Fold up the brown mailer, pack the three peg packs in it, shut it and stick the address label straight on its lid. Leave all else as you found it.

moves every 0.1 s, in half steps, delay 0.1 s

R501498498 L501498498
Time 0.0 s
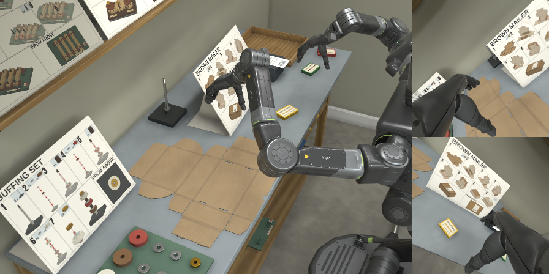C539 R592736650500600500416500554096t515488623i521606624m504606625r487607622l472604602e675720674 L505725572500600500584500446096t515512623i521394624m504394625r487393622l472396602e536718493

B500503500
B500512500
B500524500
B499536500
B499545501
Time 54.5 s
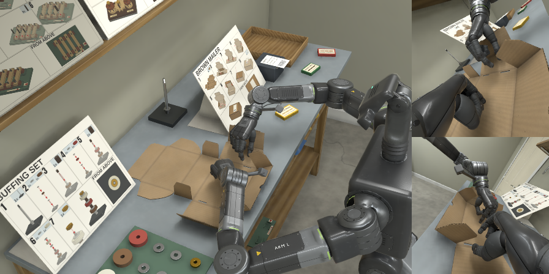C539 R520779565500595467437475427015t515526624i516568625m506543573r490540565l479539559e609746609 L502789545494596528521528406000t521456580i517453624m506457574r490460566l478462560e503755430

R488432501522500514500
R469420508531502518500
R447438520533502519500e467446490
R429466528533502519500e456458481
R421488535533500519500e449472476
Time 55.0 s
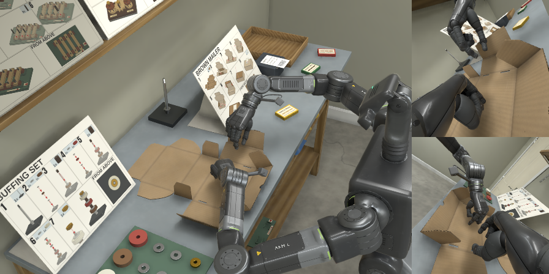C539 R513766569488598486439482423015t515526624i516568625m507543574r490540566l479539559e606736609 L502789545493596528521528406000t521456580i517452624m506457574r490460566l478462560e503755430

R418502536534500518500
R418508536533502519500
R441508526526502516500
R477504510
hold
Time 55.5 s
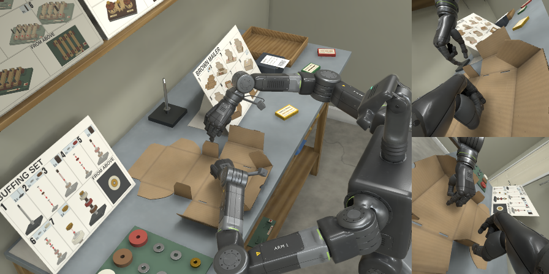C539 R493766578473596513440494420015t515526624i516568625m507543574r490540566l479539559e594732602 L502789545494596528521529406000t521456580i517453624m506457574r490460566l478462560e503756430

hold
hold
hold
hold
R502498496
R503498495
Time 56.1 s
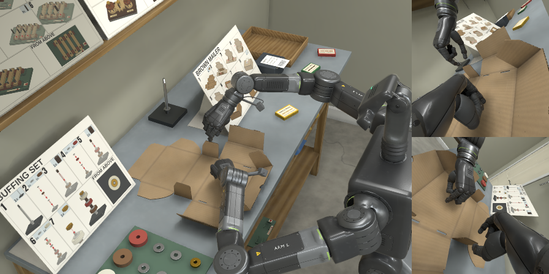C539 R492766579472595514440494420015t515526624i516568625m507543574r490540566l479539559e593732602 L502789545494596528521529406000t521456580i517452624m506457574r490460566l478462560e503756430

hold
hold
hold
R490524506500498500500
R480548512500494500500
R478554511
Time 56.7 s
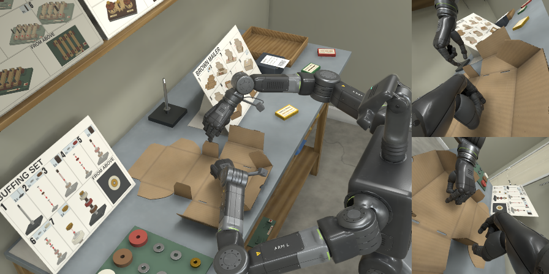C539 R492768579472595514440494420015t515526624i516568625m507543574r490540566l479539559e593733602 L502789545494596528521529406000t521456580i517452624m506457574r490460566l478462560e503756430

R484538510500496500500
R493520505
hold
hold
Rt500503500
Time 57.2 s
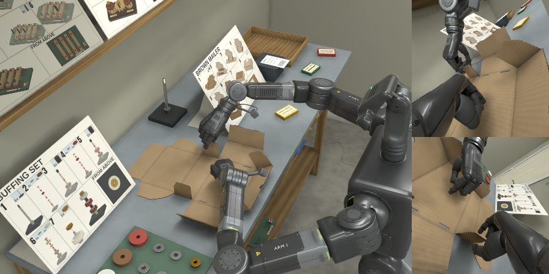C539 R488777581472595513443494418015t515526624i516568625m507543574r490540566l479539559e590738599 L502789545494596528521529406000t521456580i517452624m506457574r490460566l478462560e503756430

Rt500505500i500497500
hold
Rt500504500i500497500
Rt500504500i500497500
Rt500504500i500497500
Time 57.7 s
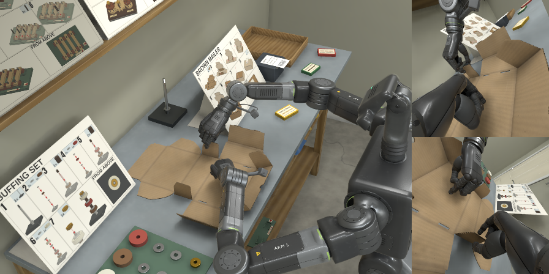C539 R488777581472595513443494418008t515531624i516565625m507543574r490540566l479539559e590738599 L502789545494596528521529406000t521456580i517452624m506457574r490460566l478462560e503756430

Rt500504500i500497500
Rt500504500i500497500
Rt500504500i500496500
Rt500504500
Rt499504500i500496500
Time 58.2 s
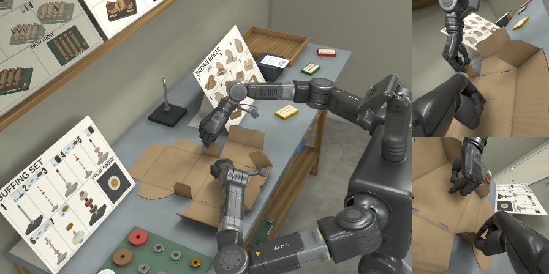C539 R488777581472595513443494418000t516538624i516560625m507543574r490540566l479539559e590738599 L502789545494596528521529406000t521456580i517452624m506457574r490460566l478462560e503756430

Rt499504500i500496500
Rt500504500i501496500
Rt500502500i500496500
Rt501505498i501496499
Rt501513495i502489496m500500497r500500498l500500498
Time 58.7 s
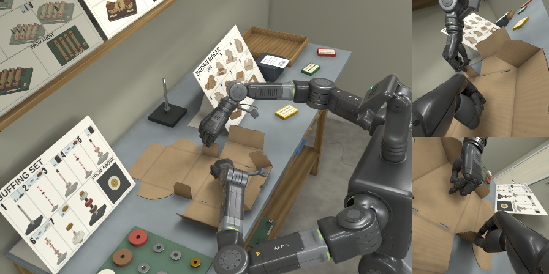C539 R488777581472595513443494418000t515541625i516556626m507543574r490540566l479539559e590738599 L502789545494596528521529406000t521456580i517452624m506457574r490460566l478462560e503756430

Rt502520492i503483492r500500497
Rt502520492i503482492m500500497r500500497l501500497
Ri504482492m500500497r500500497
Rm500500497r500500497l501501497
Ri500481491m500500497r500500497
Rt502519492i492482491m500500497r500500497l500500498
